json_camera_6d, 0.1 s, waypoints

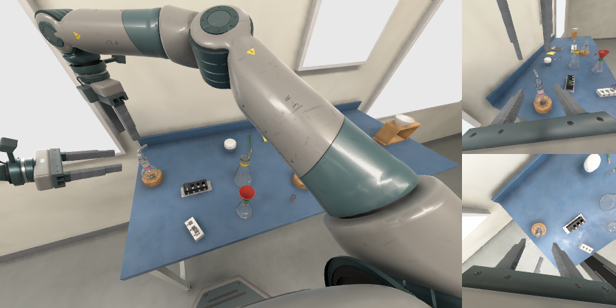R -340 -71 504, 0 71 70, 86 36 -37, 70. L -399 22 524, 67 -11 73, 67 52 -53, 80. Base. Head -16 44. Camera 560, 0 -72 -70
{"right": {"position": [-0.340, -0.071, 0.504], "rotation": [0.514, -0.601, 0.613, 0.858, 0.359, -0.368], "gripper": 0.070}, "left": {"position": [-0.399, 0.022, 0.524], "rotation": [0.319, -0.847, -0.426, 0.667, 0.520, -0.534], "gripper": 0.080}, "base": [0.000, 0.000, 0.000], "head": [-0.280, 0.768]}

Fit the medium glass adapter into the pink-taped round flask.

{"done": true}
